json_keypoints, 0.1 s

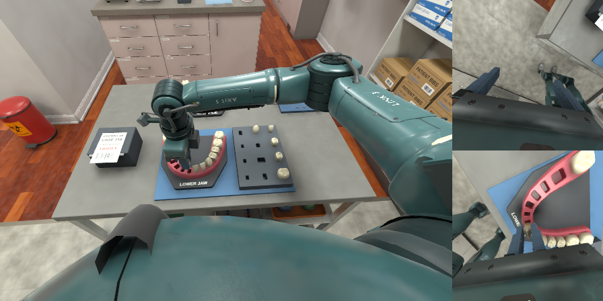R 441 -31 949, 0 0 -100, 91 -41 0, 15. L 366 443 1153, 0 0 -100, 0 -100 0, 110. Base. Head -20 52. Camera 100 -25 1408, 58 -21 -79, -34 -94 0
{"right": {"points": [441.7, -31.3, 1069.1, 425.1, -24.1, 949.1, 457.5, -38.5, 949.0]}, "left": {"points": [365.5, 442.9, 1273.2, 365.7, 377.9, 1153.2, 365.5, 507.9, 1153.2]}, "base": [0.0, 0.0, 0.000], "head": [-0.344, 0.903]}

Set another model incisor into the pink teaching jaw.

{"right": {"points": [441.5, -31.3, 1055.1, 432.2, -27.2, 935.1, 450.4, -35.3, 935.0]}, "base": [0.0, -0.1, 0.000]}
